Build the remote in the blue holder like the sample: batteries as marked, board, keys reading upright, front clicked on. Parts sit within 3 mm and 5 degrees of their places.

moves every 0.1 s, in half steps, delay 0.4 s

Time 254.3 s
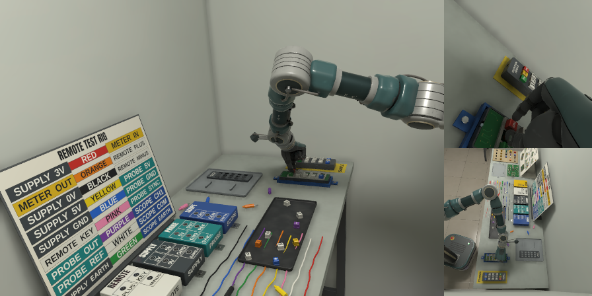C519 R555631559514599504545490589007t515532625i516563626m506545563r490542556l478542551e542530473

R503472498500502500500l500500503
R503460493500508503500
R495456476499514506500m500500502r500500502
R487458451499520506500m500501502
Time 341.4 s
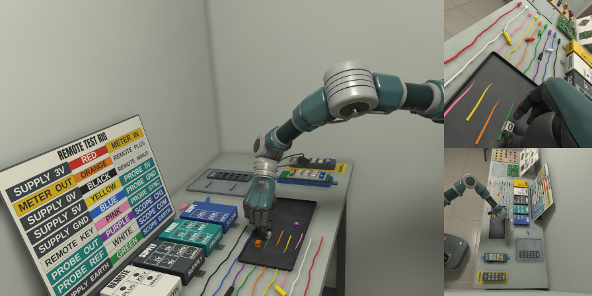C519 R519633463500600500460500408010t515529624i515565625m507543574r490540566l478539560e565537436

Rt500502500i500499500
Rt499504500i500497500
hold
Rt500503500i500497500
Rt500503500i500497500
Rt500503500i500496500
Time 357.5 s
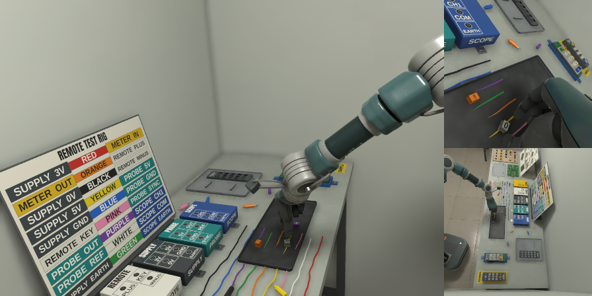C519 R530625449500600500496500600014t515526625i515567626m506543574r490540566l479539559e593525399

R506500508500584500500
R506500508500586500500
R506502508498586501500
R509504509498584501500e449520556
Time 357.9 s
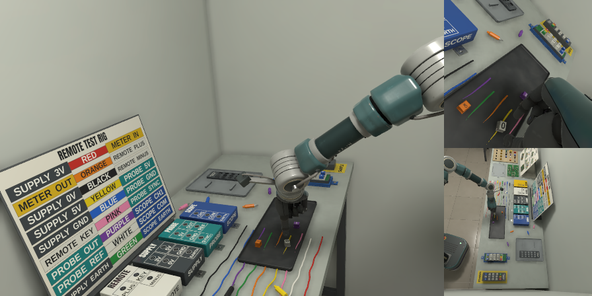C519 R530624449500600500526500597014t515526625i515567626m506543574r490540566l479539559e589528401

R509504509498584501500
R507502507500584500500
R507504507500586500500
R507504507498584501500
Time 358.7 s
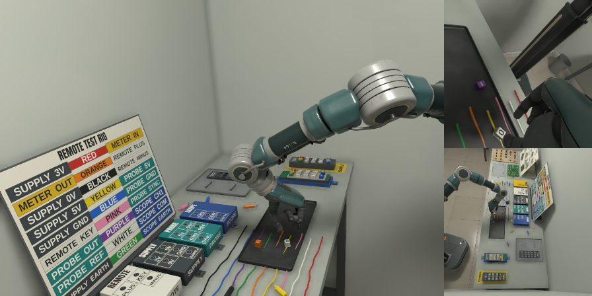C519 R532625452500600501599500513014t515526625i515567626m506543574r490540566l479539559e572537418

R506504505498584501500e491482539
R506506505501584502500e495482531
R506506505501584502500
R505506504498584501500
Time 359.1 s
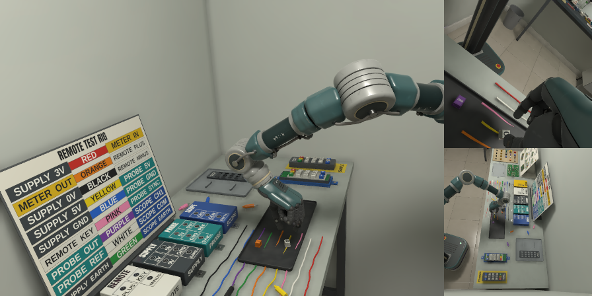C519 R532626453500600500590500456014t515526625i515567626m506543574r490540566l479539559e568536428

R504504502498582501500
R504504502498564501500
R503504500501542502500
R503504500501520502500
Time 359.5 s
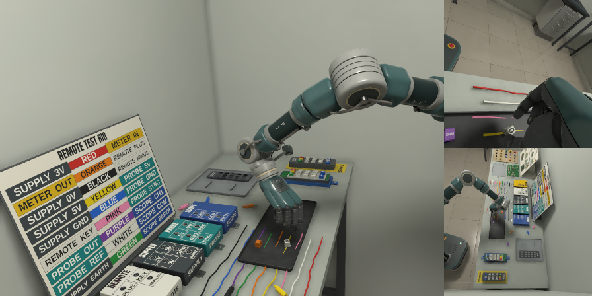C519 R533627454500600500550500413014t515526625i515567626m506543574r490540566l479539559e568531433

hold
hold
R503500500
hold
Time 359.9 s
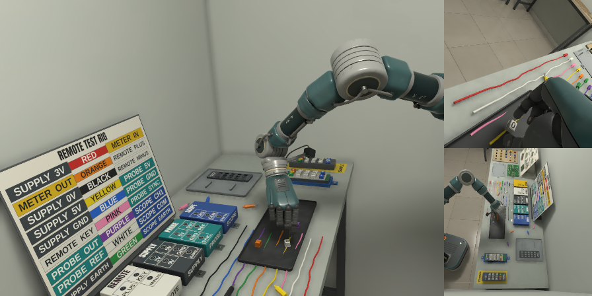C519 R533628454500600500507500400014t515526625i515567626m506543574r490540566l479539559e569527435

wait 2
R492506486
R485512472
R487518475
R496520491
R503520500
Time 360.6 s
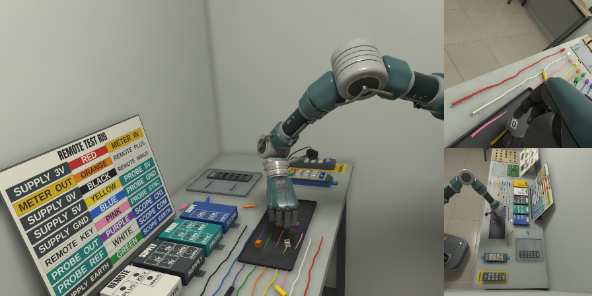C519 R533629454500600500504500400014t515526625i515567626m506543574r490540566l479539559e569527435

R503516500
R502508499
R503502500
hold
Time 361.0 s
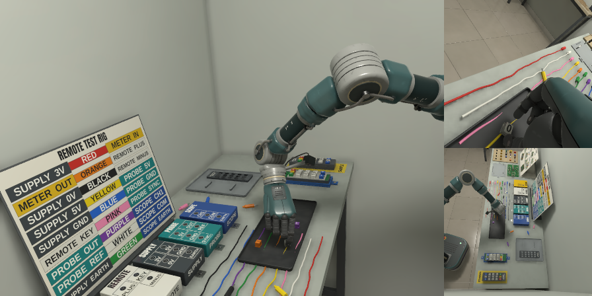C519 R530633451500600500504500400014t515526625i515567626m506544574r490540566l479539559e568530434

hold
hold
Rt500504500i500496500
Rt500506500i501494500
Rt500506500i501494500
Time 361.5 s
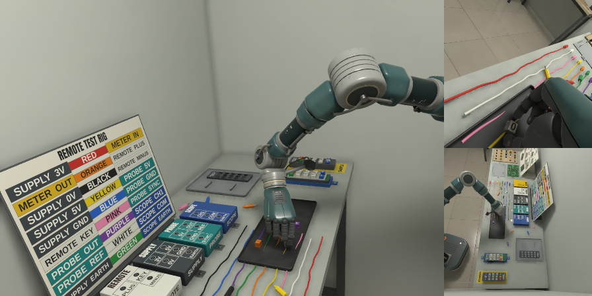C519 R530635451500600500504500400014t515526625i515567626m506544574r490540566l479539559e567531434

Rt500506500i501493500
Rt500505500i501494500
Rt500502499i500497499
Rt501506497i501493497m500500499r500500499
Rt501512496i502489496m500500497r500500497l500500498
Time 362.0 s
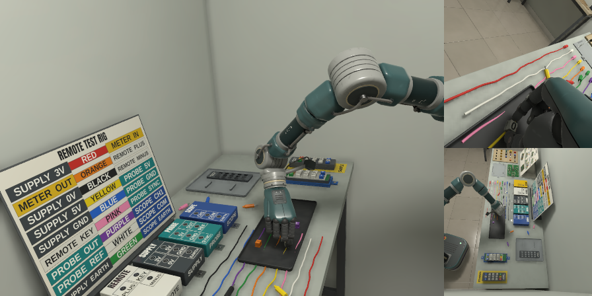C519 R530635451500600500504500400006t515531625i516561626m506544574r490540566l479539559e567531434

R503496500t501514495i502487495l501500497
R503484500m500500497r500500497
R504470502500504500500t501513496m500500497r500500497l501501497
R512460516498522501500m500500497r500500497
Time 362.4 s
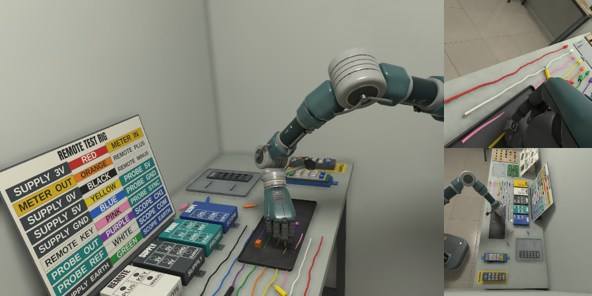C519 R530635451500600500504500400004t515532625i516559626m506544574r490540566l479539559e568531434

R521456536496542505500m500500497r500500497l500500498
R539460571497556507500m500500497r500500497l500500498
R553464598497562507500
R561472616497564507500m500500497r500501497l500501498
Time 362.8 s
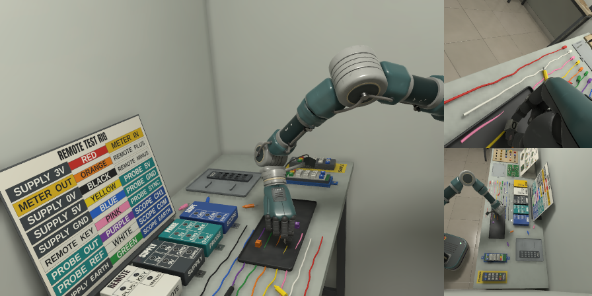C519 R530632451500600500503500400002t515534624i516558625m506544570r490540562l479539556e568529434

R564478619499564508500
R562484618500564507500m500500497
R563488615502564506500m500501498r499501499l500501499
R564490617502564506500
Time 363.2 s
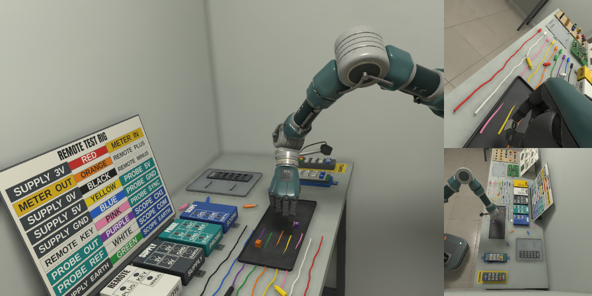C519 R537624463496600499469498405003t515534624i516558625m507544567r491540559l479540553e571520439

R564492617503564508500
R562494618503564508500m500500499r500502499
R562496618505564506500
R561498616506564505500
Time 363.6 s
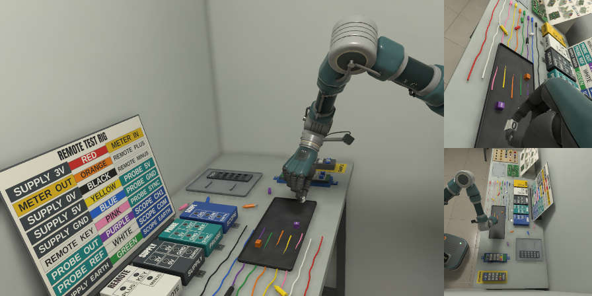C519 R548621487491600501431495428003t515534624i516558625m507544564r490541557l479541552e571516451

R561500616506564505500
R560504614505564504500
R558510611505564504500
R548514594508564504500
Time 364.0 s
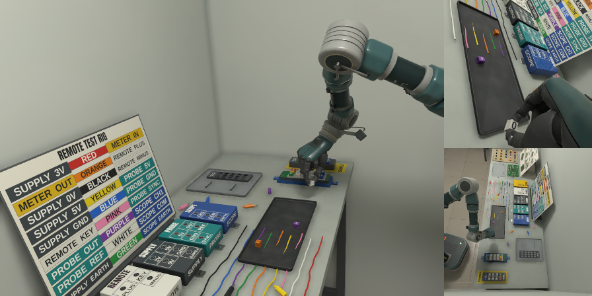C519 R560620511488599507407492465003t515534624i516558625m507545563r490543556l478542551e570518465

R535518569510562503500
R520524538508550501500
R509526516506534501500
R504520505503516500500
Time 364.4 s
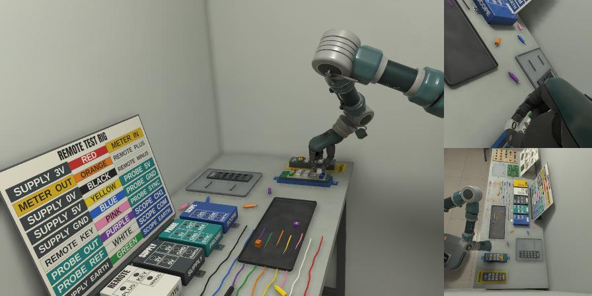C519 R572621534491598515401489508003t515534624i516558625m507545563r490543556l478542551e570523477

R503508500500506500500
hold
R500498497
hold
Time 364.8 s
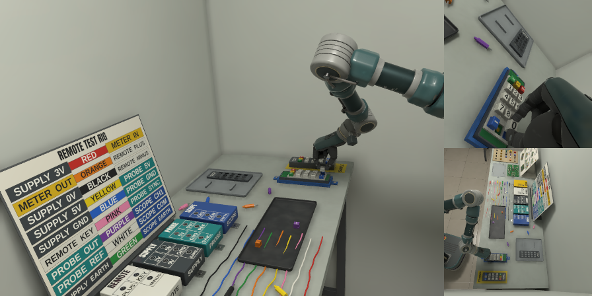C519 R578625544496597522410487541003t515534624i516558625m507545563r490543556l478542551e569525480

hold
R499502498504498502500
R496504498507498503500
R498510497505498504500
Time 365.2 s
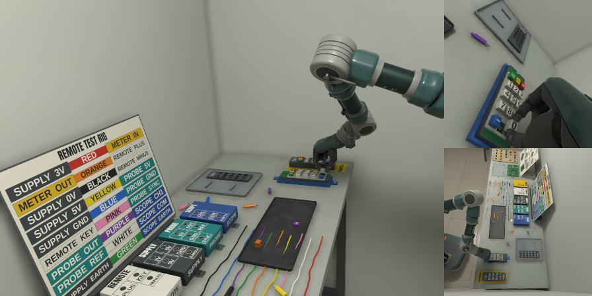C519 R578627544497597522411487543003t515534624i516558625m507545563r490543556l478542551e569525480

R500514497
R502514499
R502512499
hold
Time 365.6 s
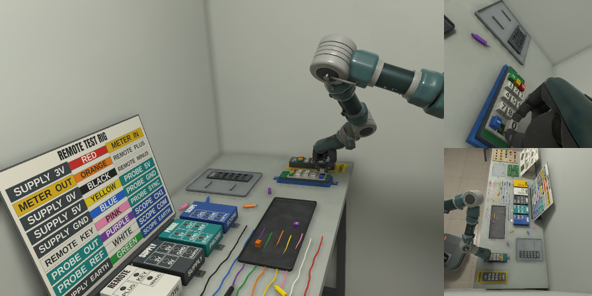C519 R577627544496597524411485542003t515534624i516558625m507545563r490543556l478542551e569526480

R503502498
R504500495
hold
R504502495
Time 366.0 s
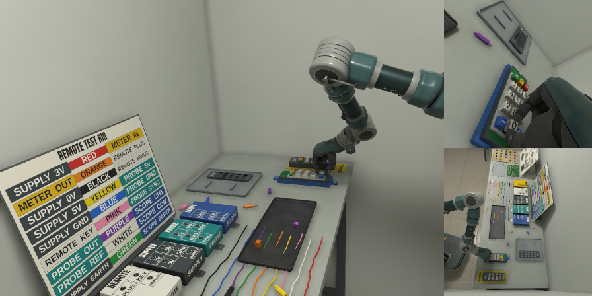C519 R577630544494597525411484542003t515534624i516558625m507545563r490543556l478542551e569527482

R503502500497500500500
R504502505485498506500
R504502509472498513500
R505502506475498510500t503513497
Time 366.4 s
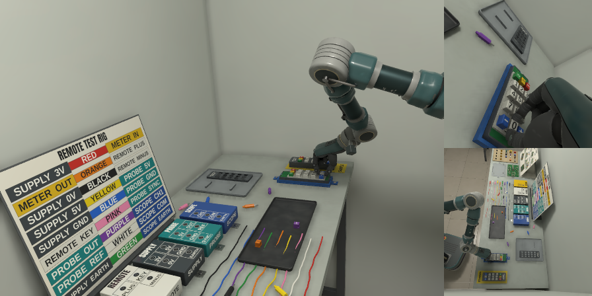C519 R577630543494597525411484542003t515534624i516558625m507545563r490543556l478542551e569528482

R504500502
R502500499498500501500
hold
hold
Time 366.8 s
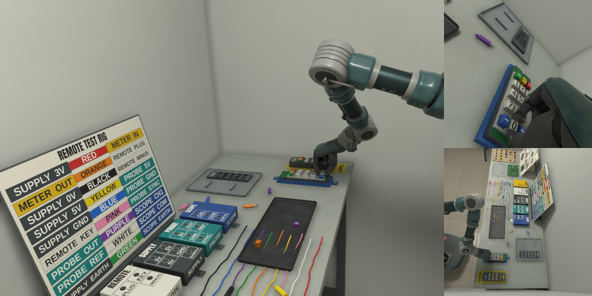C519 R577631544490598516411484542003t515534624i516558625m507545563r490543556l478542551e570529486

Rt501506498i501493498
R503500498t500500499i500499500
Rt500499500i500501500
Rt500498500i500501500
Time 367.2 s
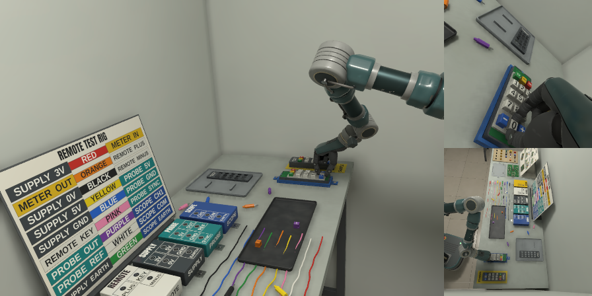C519 R578631544488599511411485543003t515534624i516559625m507545563r490543556l478542551e570530488

R502500499t500498500i500502499
Rt500497500i499503499
Rt500496500i499504500
Rt500497500
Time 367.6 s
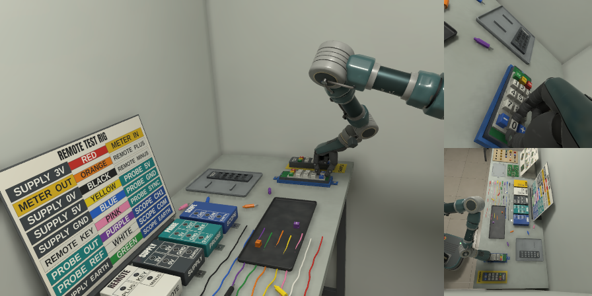C519 R578631544488599511411485543005t515533624i516560626m507545563r490543556l478542551e570530488

R502498499i500501500
R503494498
R503486498m500500501r500499501l500500501
R503476498t500501500m500500502r500499502l501498503
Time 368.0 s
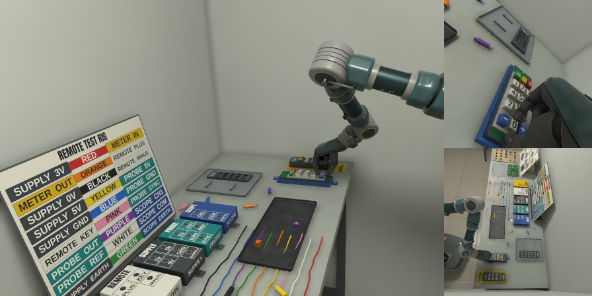C519 R578631544488599511411485543009t515529624i515563625m507545562r490543556l478542551e570530488

R499470508493500493500i500501500m500499507r500498506l500498505
R496466525482498481500m500499505r500499504l500499503
R497470537479500478500m500499507r500497504l500500502
R501478536489500485500m499500505r500498503l500500502
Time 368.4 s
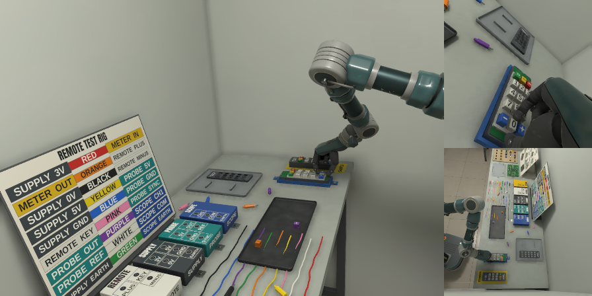C519 R578630544488599511411485543011t515528624i515564625m507545563r490543556l478542551e570529488

R502488523496500495500m499500505r500499503
R503494510r500500502
Rm500500502r500500502l501500502
Rr500500502
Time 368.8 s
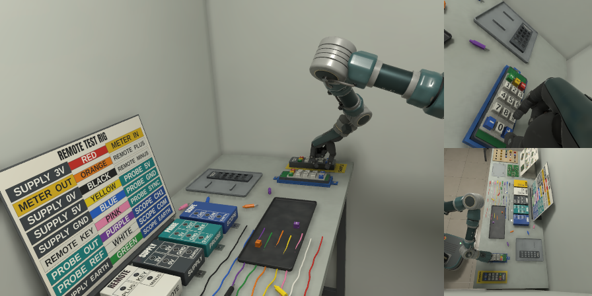C519 R578624548498600501410497543010t515529624i515565625m507544569r490541561l478540555e570527485

Rr500501501
Rr500501501l500500501
hold
B501497500
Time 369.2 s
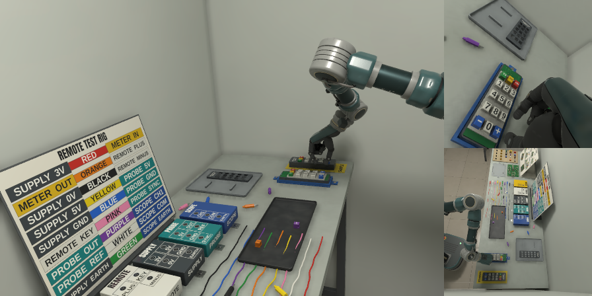C519 R578623551500600500410500543010t515529624i515565625m506543574r490539565l478540558e570528486

B503489500
B506478500
B509468500
B512461500
B512459500
B511462500
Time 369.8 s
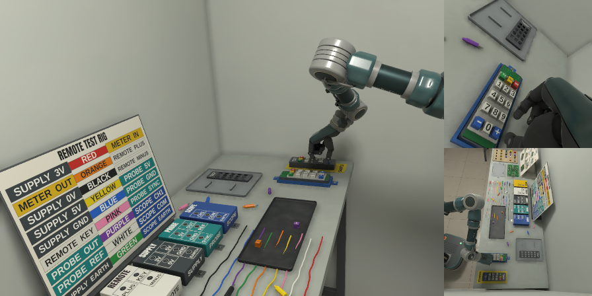C519 R577622551500600500410500543010t515529624i515565625m506543574r490540566l478540559e569528486

B508470500
B506481500
hold
hold
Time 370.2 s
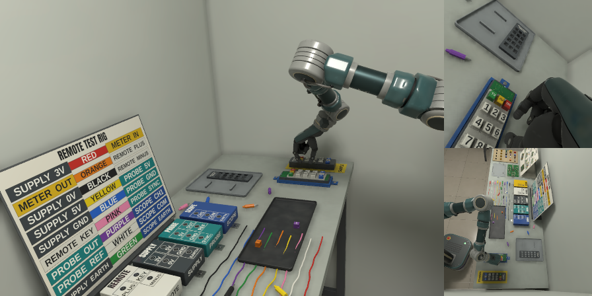C519 R563623558500600500410500543010t515529624i515565625m506543574r490540566l478540559e556528493

hold
hold
hold
hold
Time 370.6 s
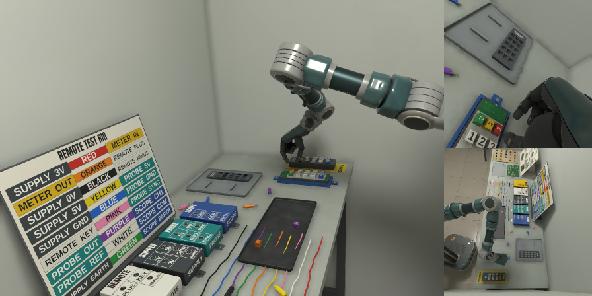C519 R554623561500600500410500543010t515529624i515565625m506543574r490540566l478540559e547527496

hold
hold
hold
Re505492506
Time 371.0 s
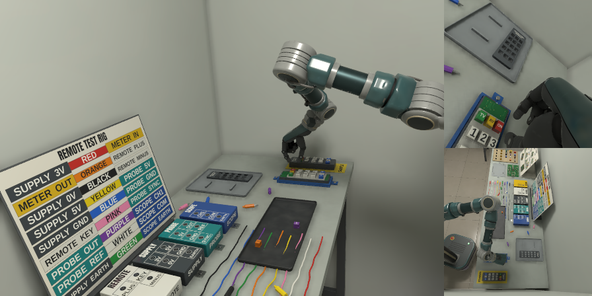C519 R555623561500600500410500543010t515529624i515565625m506543574r490540566l478540559e548528496

Re514480512
Re520470518
Re524470520
Re525468521
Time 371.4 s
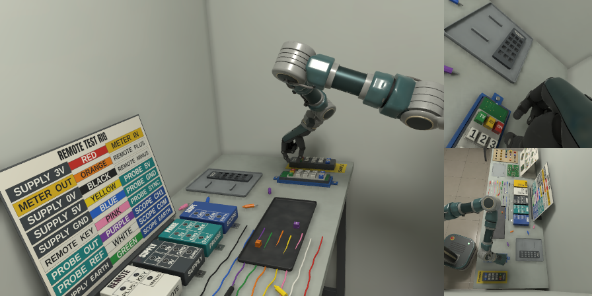C519 R555623561500600500410500543010t515529624i515565625m506543574r490540566l478540559e547528496

R500498500500502500500t500496500i500503500e523470518
R491484501500512500500t500491500i499509500e511474495
R477470502500526500500t500486500i499514500e501474467
R446466504500546500500t500483500i499517500
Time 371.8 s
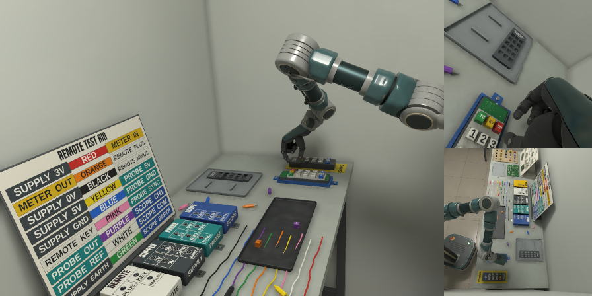C519 R555623561500600500410500543010t515529624i515565625m506543574r490540566l478540559e551522499

R417474508503562500500t500486500i500513500
R399486511503568500500
R397496510500566500500e512476486
R396502513500564500500i500501500e533472535
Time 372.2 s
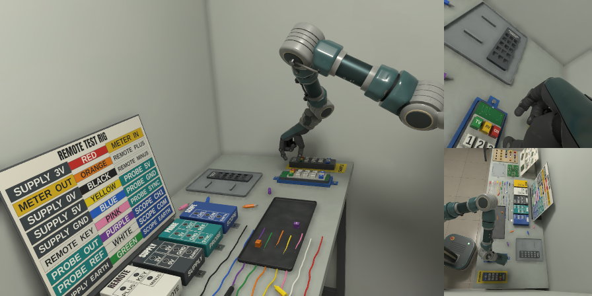C519 R553620562500600499414500550023t515521624i515574625m506543574r490540566l478540559e554516498

R392504518504564502500e540484572
R391508519504566502500e513520569
R390518515502568499500e477562551
R389526511499570498500
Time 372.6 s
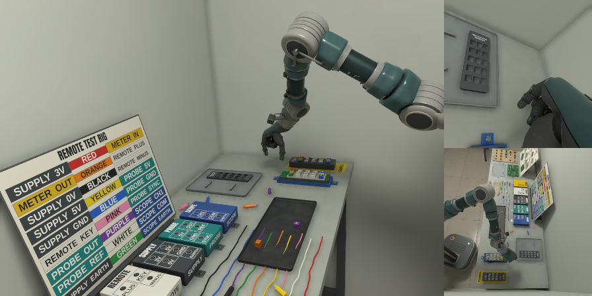C519 R535617563500600499443501582042t515507624i515586625m506543574r490540566l478540559e554510488

R403528508500568500500
R420528508501566502500
R445530505503556500500
R466534505503546500500
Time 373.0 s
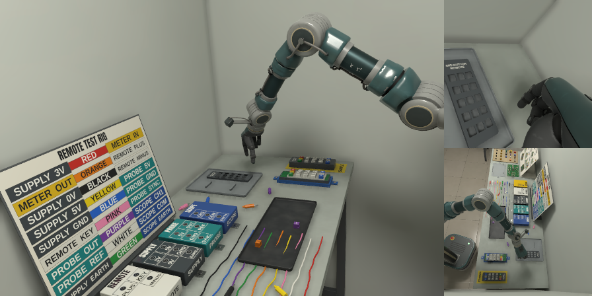C519 R512619567500600500484500599043t515507624i515587625m506543574r490540566l478540559e558512500

R487526507501530502500e497588534
hold
R506500501498504501500
R506496498500500500500
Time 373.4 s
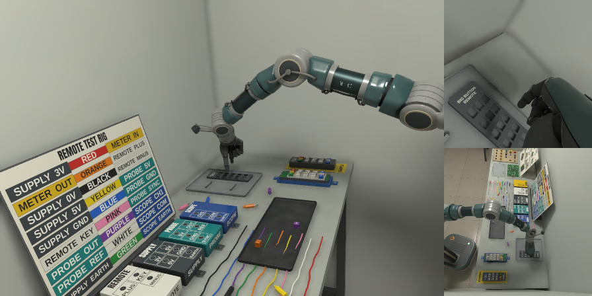C519 R494626569500600500528500596043t515507624i515587625m506543574r490540566l478540559e550534506

hold
R504500499
R511510509500498500500
R514520517500496500500
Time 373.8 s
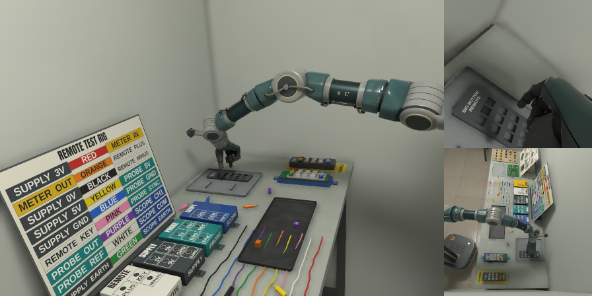C519 R492629570500600500542500591043t515507624i515587625m506543574r490540566l478540559e549544510

R513526515
R509526506
R506522498
R508516497
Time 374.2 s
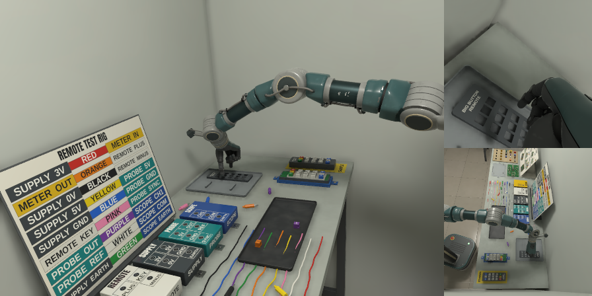C519 R492630570500600500541500591043t515507624i515587625m506543574r490540566l478540559e549545511

hold
hold
Rt500504500i500496500
R506500498t500505500i500494500
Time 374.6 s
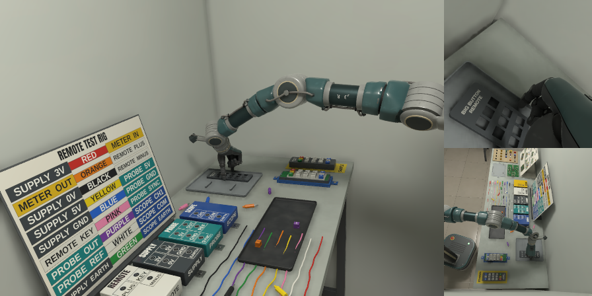C519 R493636573501600500540500592043t515507624i515587625m506543574r490540566l478540559e550549513

hold
Rt501505500i500495500
Ri500495500
Ri500495500
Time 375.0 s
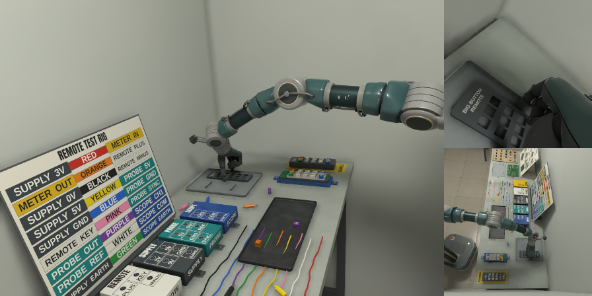C519 R493636572500600500540500592043t515507624i515586625m506543574r490540566l478540559e550550513

Rt501503500i500498500
Rm500500498r500500498l500500499
R508498497t501504500i501498500m500500497
R508494497r500500497l501500498
R508490497m500500498
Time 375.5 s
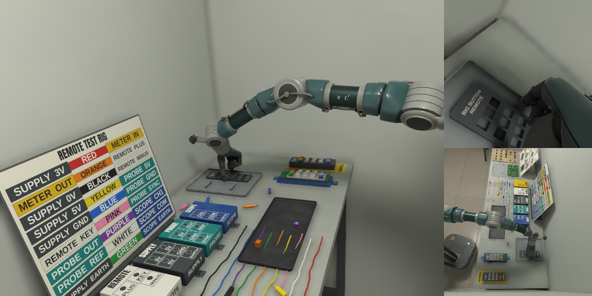C519 R493636572500600500540500592038t514508624i515579625m506543574r490540566l478540559e550550513

R508480497
R508474497
R508478497
R508490497
hold
